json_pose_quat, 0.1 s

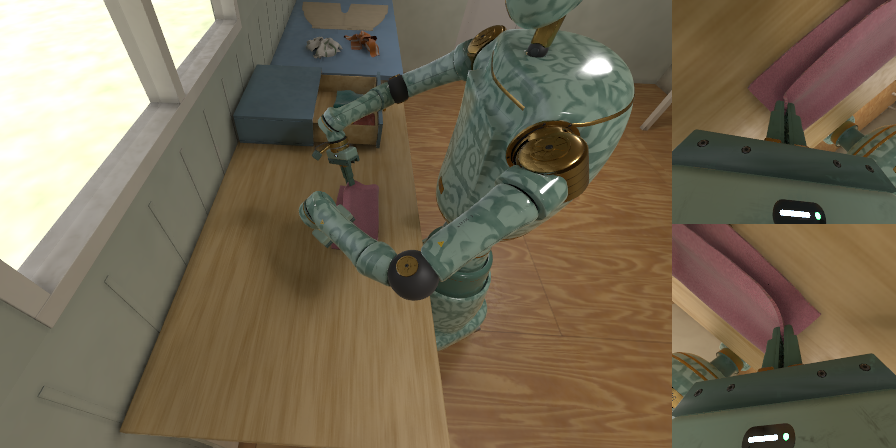R 420 -106 43, -33 33 -88, 64 -61 -47, 3. L 425 135 44, -32 -31 -89, -64 -62 45, 3. Base. Camera 419 716 813, 3 -63 -77, -100 -8 2
{"right": {"position": [0.420, -0.106, 0.043], "rotation": [0.222, -0.893, -0.380, 0.091], "gripper": 0.003}, "left": {"position": [0.425, 0.135, 0.044], "rotation": [0.213, 0.896, -0.380, -0.088], "gripper": 0.003}, "base": [0.000, 0.000, 0.000]}

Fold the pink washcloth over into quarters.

{"right": {"position": [0.426, -0.107, 0.030], "rotation": [0.219, -0.896, -0.376, 0.092], "gripper": 0.028}, "left": {"position": [0.432, 0.134, 0.031], "rotation": [0.213, 0.898, -0.376, -0.087], "gripper": 0.028}}
